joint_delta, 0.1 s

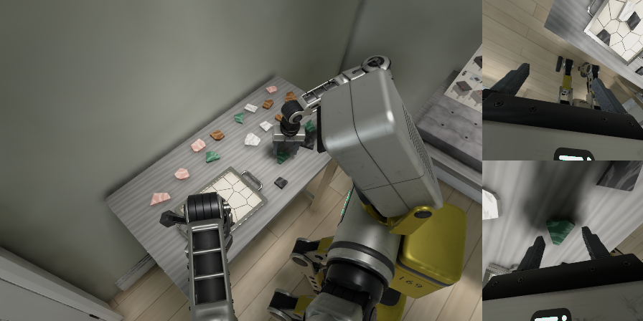R joints 91 72 -111 121 80 -73 114, 348 -301 848, -1 0 -100, -90 -44 0, 66. L joints -28 130 46 121 -54 81 -126, 339 218 1081, 0 0 -100, 0 -100 0, 110. Torso joints 397. Base. Camera 179 394 1766, 26 -51 -82, -89 -46 0

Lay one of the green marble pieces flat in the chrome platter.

R494497497497495506499500 B500500500
